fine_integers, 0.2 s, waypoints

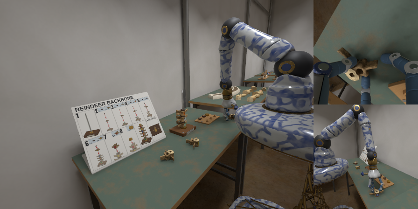R 383 -221 786, -3 -29 -96, 91 38 -15, 46, tips 0 -27 147, 34 20 147, -23 13 147. Base. Camera -63 756 1168, 78 -58 -26, -61 -79 -8
38291,-22102,78612,16308,24976,-3962,4575,0,-2686,14650,3394,1978,14689,-2287,1335,14694,0,0,0

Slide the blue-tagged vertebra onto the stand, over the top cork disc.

38213,-22294,78689,16302,24967,-3953,4603,0,-2698,14653,3412,2000,14690,-2275,1338,14700,27,3,-1
